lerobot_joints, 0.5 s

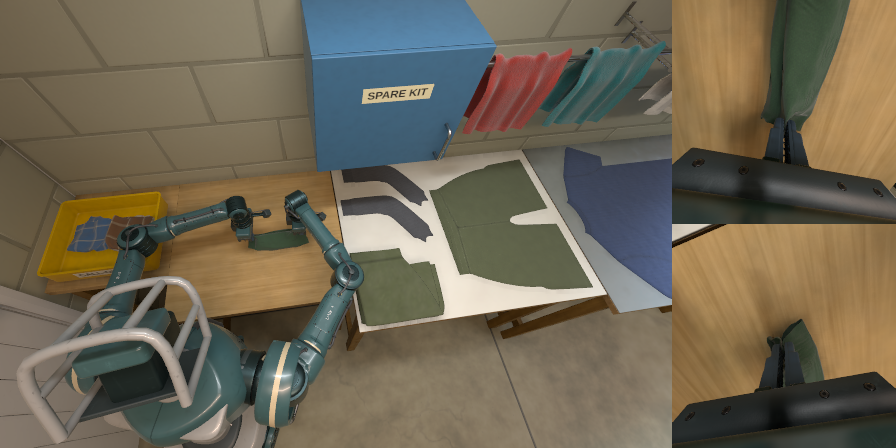R joints 80 23 -77 69 -102 95 -58, 567 -135 47, 1 1 -100, -98 -22 -1, 5. L joints 85 17 -87 79 85 -91 -16, 512 48 47, 0 1 -100, -97 -22 0, 4. Torso joints 323. Base. Camera 42 -324 1080, 49 5 -87, 14 -99 2
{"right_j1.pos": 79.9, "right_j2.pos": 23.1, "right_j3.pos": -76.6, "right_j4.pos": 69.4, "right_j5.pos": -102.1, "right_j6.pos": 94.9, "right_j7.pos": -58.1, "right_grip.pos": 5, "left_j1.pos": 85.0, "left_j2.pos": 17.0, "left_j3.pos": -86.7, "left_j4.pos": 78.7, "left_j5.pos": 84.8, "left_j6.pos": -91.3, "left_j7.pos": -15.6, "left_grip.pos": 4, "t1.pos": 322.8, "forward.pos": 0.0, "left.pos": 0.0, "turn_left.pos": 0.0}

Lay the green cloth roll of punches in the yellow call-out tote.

{"right_j1.pos": 80.9, "right_j2.pos": 24.0, "right_j3.pos": -76.0, "right_j4.pos": 71.7, "right_j5.pos": -101.2, "right_j6.pos": 96.6, "right_j7.pos": -56.7, "right_grip.pos": 0, "left_j1.pos": 86.1, "left_j2.pos": 17.5, "left_j3.pos": -85.8, "left_j4.pos": 80.7, "left_j5.pos": 85.7, "left_j6.pos": -92.8, "left_j7.pos": -14.2, "left_grip.pos": 0, "t1.pos": 322.9, "forward.pos": 0.0, "left.pos": 0.0, "turn_left.pos": 0.0}
